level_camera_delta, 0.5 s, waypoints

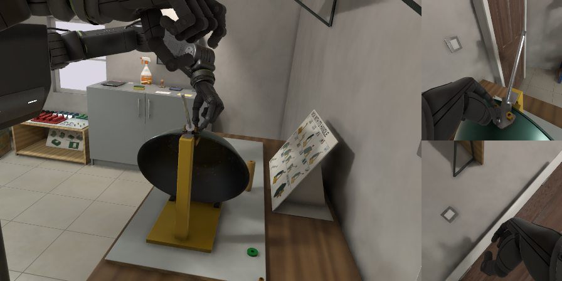R -5 29 357, 63 77 -10, 76 -64 -12, 11, tips 14 23 91, 14 56 92, 5 36 62, -8 34 55, -17 33 50. L -12 227 744, -28 91 -31, -75 0 66, 0, tips 15 -32 104, 13 -48 105, 5 -38 53, -9 -35 47, -18 -35 42. Base. Camera 538, 3 33 94, 100 -8 0

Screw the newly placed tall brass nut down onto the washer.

R500500500500500500501t500500500i501499500m500500500r500500500l500500500 L500500499499512499500t504463475i509537473m500500500r500500500l500500500 B500500500
